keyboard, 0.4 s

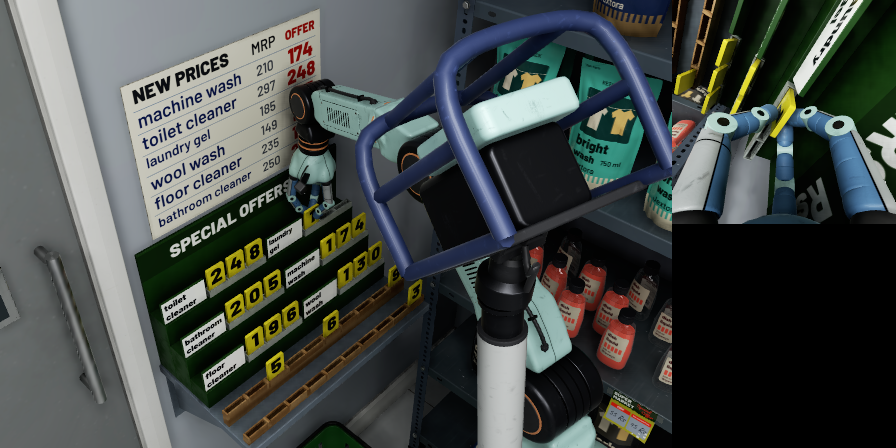R -52 891 1152, -5 100 -1, -73 -3 69, 9, tips 0 -16 147, 8 7 145, -9 7 145. Base. Camera 1954, 0 63 78, 100 0 0

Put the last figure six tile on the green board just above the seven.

> r1 z11 thumb 0 -4 0 index 5 3 1 middle -6 3 1
